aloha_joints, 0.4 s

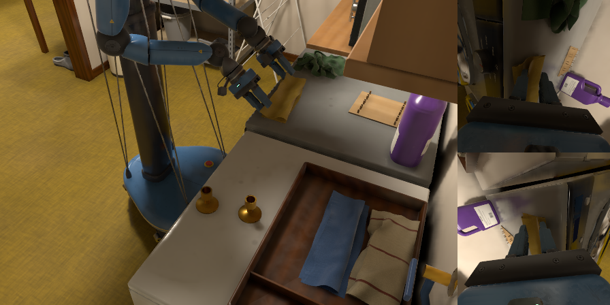R joints -36 -18 101 -39 -46 -36, 439 -80 884, 77 0 -64, -64 0 -77, 26. L joints -19 -24 105 -25 -35 -58, 437 150 883, 77 -1 -64, 64 -1 77, 26. Torso joints 795. Base. Camera 800 -1058 1610, -33 66 -67, 89 45 0
[-0.330, -0.412, 1.831, -0.432, -0.620, -1.004, 0.27, -0.628, -0.319, 1.768, -0.679, -0.808, -0.622, 0.27, 0.795, 0.000, 0.000, 0.000]

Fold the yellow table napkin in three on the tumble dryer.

[-0.339, -0.428, 1.848, -0.436, -0.626, -0.993, 0.27, -0.642, -0.326, 1.780, -0.679, -0.827, -0.619, 0.27, 0.795, 0.000, 0.000, 0.000]
